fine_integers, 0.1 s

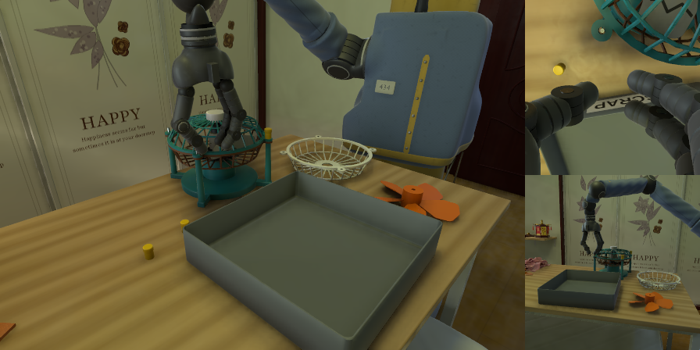R 846 -192 171, -8 0 -100, -93 36 7, 25, tips 0 -25 177, 15 23 178, -15 23 178. Base. Camera 1295 236 384, -75 -51 -43, -56 83 -1
84587,-19210,17067,17447,-25363,-647,2461,0,-2451,17687,1517,2262,17804,-1517,2259,17779,0,0,0

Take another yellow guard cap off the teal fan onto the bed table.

80510,-18743,19032,18555,-24385,-597,2497,0,-2523,17669,1517,2273,17799,-1517,2270,17774,-7,-1,1
